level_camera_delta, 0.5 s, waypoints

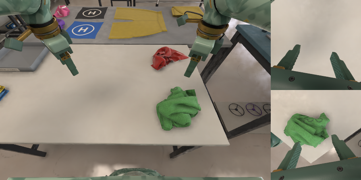R 201 292 316, 0 100 0, 50 0 87, 71. L -239 290 316, 1 100 0, -71 0 71, 70. Base. Head 0 54. Camera 514, 0 81 59, 100 0 0

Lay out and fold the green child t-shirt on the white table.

R499500500500500500500 L499500500500500500500 B502436500
